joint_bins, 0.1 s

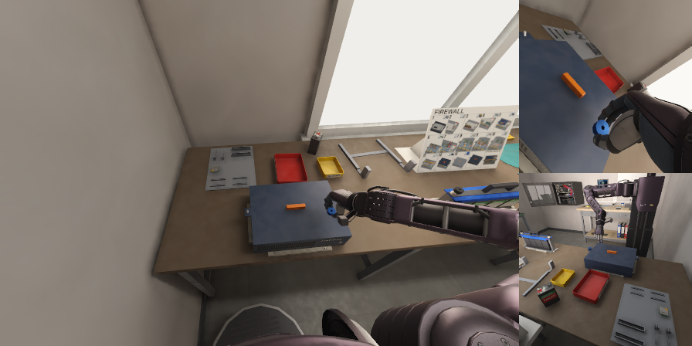R joints 90 91 -123 129 31 -42 65, 373 -315 143, 0 0 -100, 100 3 0, 18, tips 12 23 104, 20 54 105, 5 53 105, -9 36 47, -18 35 43. Torso joints 766. Base. Head -12 48. Camera 127 -20 666, 66 -14 -74, -21 -98 0

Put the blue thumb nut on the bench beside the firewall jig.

124 140 133 120 139 138 112 10 128 128 128 128 128 128 128 128 128 128 128 128 128 128 128 128 128 128 128 128 128
